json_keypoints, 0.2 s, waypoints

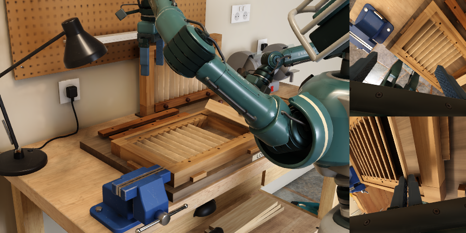R 393 -68 126, 6 59 -80, 0 -80 -60, 5. L 420 318 346, 0 0 -100, 50 -87 0, 110. Base. Camera -411 1038 621, 67 -65 -36, -69 -72 2
{"right": {"points": [385.3, -139.7, 221.8, 392.8, -58.4, 133.0, 392.8, -78.3, 118.2]}, "left": {"points": [419.9, 317.4, 466.5, 452.6, 261.4, 346.4, 387.9, 374.1, 346.6]}, "base": [0.0, 0.0, 0.000]}

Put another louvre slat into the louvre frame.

{"right": {"points": [389.3, -101.3, 195.6, 397.4, -16.8, 110.1, 397.5, -32.1, 97.3]}, "left": {"points": [420.4, 317.9, 466.8, 452.4, 261.1, 346.9, 388.1, 374.1, 346.6]}, "base": [0.1, 0.6, 0.000]}
